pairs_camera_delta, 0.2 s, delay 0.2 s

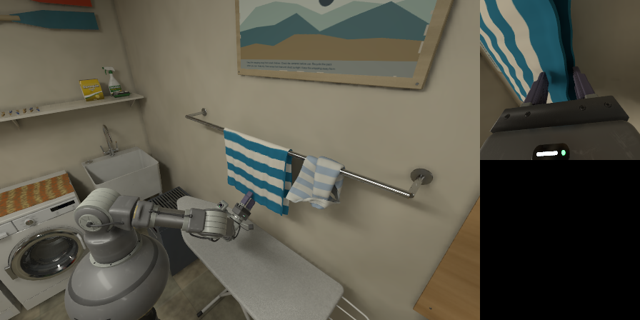R 64 191 1130, 58 -79 22, 44 53 72, 49. Camera 1831, -3 -89 -46

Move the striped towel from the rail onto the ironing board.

position x=+0 y=-1 z=+0 grip=-37
